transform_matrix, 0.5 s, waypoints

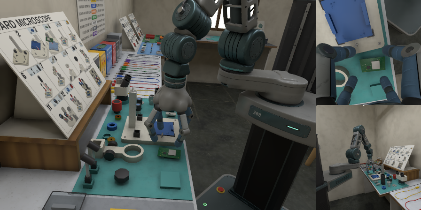R 434 -167 848, 0 0 -100, 23 97 0, 79, tips 0 -47 157, 51 0 158, 0 50 158, -49 0 157. Base. Camera 868 204 1215, -64 -63 -43, -72 69 7
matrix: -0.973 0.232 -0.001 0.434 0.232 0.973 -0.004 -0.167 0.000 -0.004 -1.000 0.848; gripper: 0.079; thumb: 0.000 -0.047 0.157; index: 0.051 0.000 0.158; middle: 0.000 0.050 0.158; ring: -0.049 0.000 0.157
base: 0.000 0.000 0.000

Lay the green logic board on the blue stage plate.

matrix: -0.996 0.091 -0.001 0.450 0.091 0.996 0.003 -0.143 0.001 0.003 -1.000 0.829; gripper: 0.051; thumb: 0.000 -0.037 0.156; index: 0.036 0.000 0.156; middle: 0.000 0.036 0.156; ring: -0.035 0.000 0.156
